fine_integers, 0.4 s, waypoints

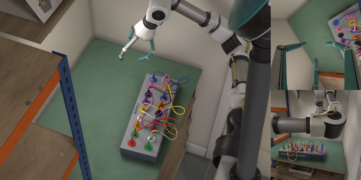R 570 -440 248, 38 5 -92, -56 81 -19, 80, tips 0 -46 200, 40 23 199, -40 23 200. Base. Camera 99 602 1486, 24 -56 -79, -92 -39 -1
56983,-44020,24776,-8659,26109,-1095,7973,0,-4640,19952,4018,2311,19915,-3974,2328,19957,0,0,0

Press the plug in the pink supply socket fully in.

done
